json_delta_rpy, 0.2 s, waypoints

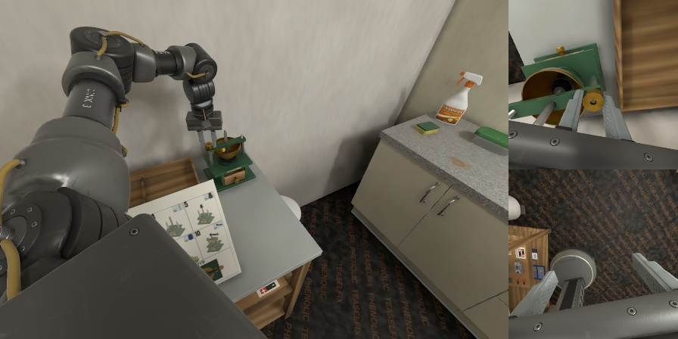R 517 -365 1166, 0 0 -100, 0 -100 0, 110. L 492 618 1010, 0 0 -100, -70 71 0, 29. Base. Head 42 44. Camera 112 56 1520, 53 48 -70, 67 -74 0

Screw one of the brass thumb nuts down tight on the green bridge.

{"right": {"position": {"x": -0.3, "y": -1.0, "z": -0.4}}, "left": {"position": {"x": -0.8, "y": -1.8, "z": -0.2}, "rotation": {"roll": 0.0, "pitch": 0.0, "yaw": -29.0}, "grip": 0.19}}
